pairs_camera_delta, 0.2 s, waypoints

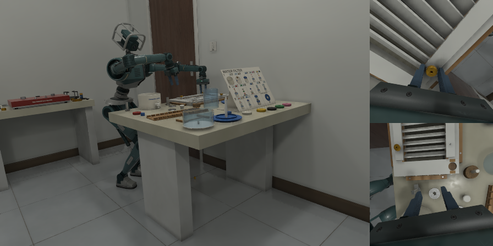R -78 -303 1980, 24 87 43, 76 11 -64, 48. L 171 -285 2385, 6 97 23, -90 -4 43, 33. Base. Camera 1055, -6 -97 -22

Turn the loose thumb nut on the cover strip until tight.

R: position x=+0 y=+2 z=+0 rotation rx=+0.0 ry=+0.0 rz=+0.1 | L: position x=+0 y=+1 z=+1 rotation rx=-1.1 ry=-20.0 rz=-4.6 | base forward=+0 left=+0 turn_left=+0.0
